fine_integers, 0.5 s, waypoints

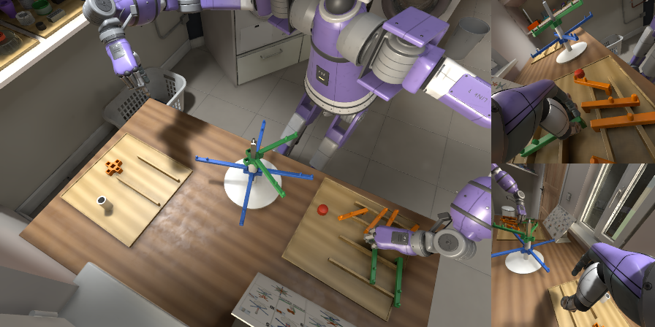R 515 -297 317, -17 20 -97, 46 88 10, 29, tips 15 16 124, 15 77 126, 7 43 74, -10 40 66. L 259 460 49, -6 -7 -100, -50 86 -3, 7, tips 15 -36 124, 24 -58 125, 6 -58 125, -10 -41 58. Base. Camera 713 375 918, -34 -39 -86, -74 67 -1
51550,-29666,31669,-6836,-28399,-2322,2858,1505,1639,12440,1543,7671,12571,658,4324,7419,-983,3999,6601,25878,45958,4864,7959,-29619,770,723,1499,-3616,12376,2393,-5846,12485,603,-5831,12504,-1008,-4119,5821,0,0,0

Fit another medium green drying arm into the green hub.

51543,-29671,31671,-6836,-28400,-2323,2844,1491,1611,12455,1547,7677,12569,659,4321,7418,-982,4070,6566,29050,43925,8690,5573,-30129,678,0,1797,-6011,11379,2181,-4755,12005,578,-4634,11910,-1009,-4255,5589,2,-14,0
